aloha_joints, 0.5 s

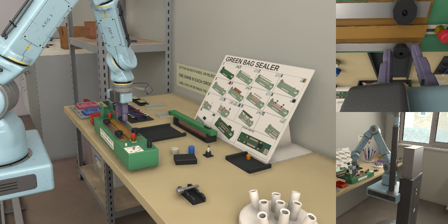R joints 21 33 39 128 -50 37 -152, 448 63 82, 0 0 -100, -18 98 0, 30. Torso joints 458. Base. Camera 79 -977 417, 44 85 -28, 89 -46 0
[0.366, 0.573, 0.673, 2.226, -0.868, 0.650, -2.647, 0.41, 0.458, 0.000, 0.000, 0.000]

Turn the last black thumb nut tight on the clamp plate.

[0.384, 0.588, 0.704, 2.217, -0.887, 0.673, -2.752, 0.00, 0.458, 0.000, 0.000, 0.000]
